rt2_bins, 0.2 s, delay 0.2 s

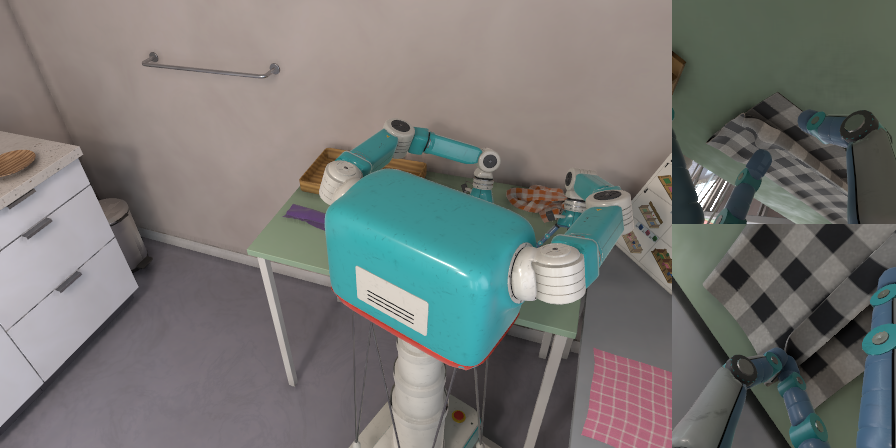R 492 -177 33, -48 -15 -86, 83 25 -51, 0, tips 0 -6 125, 83 0 119, 0 1 126, -76 0 122. L 441 86 42, -41 -13 -90, 86 27 -43, 32, tips 0 23 123, 96 0 108, 0 -22 123, -96 0 108. Base. Camera -735 -468 1095, 55 55 -62, 65 -75 -9

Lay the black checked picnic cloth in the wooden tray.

0 128 128 128 128 128 128 255 128 128 128 128 128 128 128 128 128 128 128 128 131 127 133 133 119 133 191 128 128 128 128 128 128 128 128 128 128 128 128 128 128 128
